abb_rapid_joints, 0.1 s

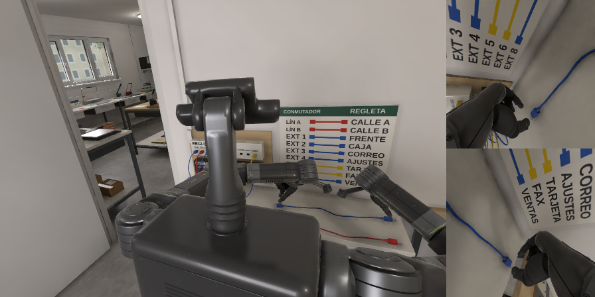R joints 63 48 -53 97 26 -86 23, 587 -365 896, 2 -51 -86, 100 4 0, 12, tips 15 27 124, 16 67 125, 6 43 74, -10 40 66, -22 40 59. L joints 88 -3 -89 67 40 -106 64, 567 9 899, -9 50 -86, -99 -17 1, 13, tips 15 -27 124, 15 -66 126, 6 -44 74, -10 -41 65, -21 -39 59. Torso joints 245. Base. Camera -254 -143 1456, 84 40 -36, 40 -91 -10
T_ROB_R: MoveAbsJ [62.7,47.7,-53.2,96.8,26.0,-86.3,22.8], vmax, fine, tool0;
T_ROB_R: g_MoveTo 12.5;
T_ROB_R: Set_thumb [15.3,27.4,124.4];
T_ROB_R: Set_index [15.5,66.7,125.3];
T_ROB_R: Set_middle [6.2,43.1,73.6];
T_ROB_R: Set_ring [-9.9,40.0,66.0];
T_ROB_R: Set_little [-21.5,39.5,59.2];
T_ROB_L: MoveAbsJ [88.4,-3.0,-89.2,67.4,40.3,-106.5,63.6], vmax, fine, tool0;
T_ROB_L: g_MoveTo 13.1;
T_ROB_L: Set_thumb [15.2,-27.0,124.3];
T_ROB_L: Set_index [15.4,-66.5,125.6];
T_ROB_L: Set_middle [5.9,-43.7,74.1];
T_ROB_L: Set_ring [-9.6,-40.6,65.5];
T_ROB_L: Set_little [-21.1,-39.0,59.5];
Set_torso [245.0];
Set_base [0.0,0.0,0.0];

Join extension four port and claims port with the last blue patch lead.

T_ROB_R: MoveAbsJ [62.5,47.7,-53.2,96.7,25.9,-86.1,22.9], vmax, fine, tool0;
T_ROB_R: g_MoveTo 12.2;
T_ROB_R: Set_thumb [15.1,27.2,124.4];
T_ROB_R: Set_index [15.4,66.5,125.3];
T_ROB_R: Set_middle [6.1,43.2,73.5];
T_ROB_R: Set_little [-21.3,39.5,58.9];
T_ROB_L: MoveAbsJ [88.1,-3.3,-89.4,66.9,40.1,-106.3,63.8], vmax, fine, tool0;
T_ROB_L: g_MoveTo 12.8;
T_ROB_L: Set_thumb [15.4,-27.0,124.3];
T_ROB_L: Set_index [15.2,-66.9,125.6];
T_ROB_L: Set_middle [5.7,-43.6,74.1];
T_ROB_L: Set_ring [-9.7,-40.6,65.6];
T_ROB_L: Set_little [-20.9,-39.0,59.3];
Set_base [0.1,0.0,0.0];
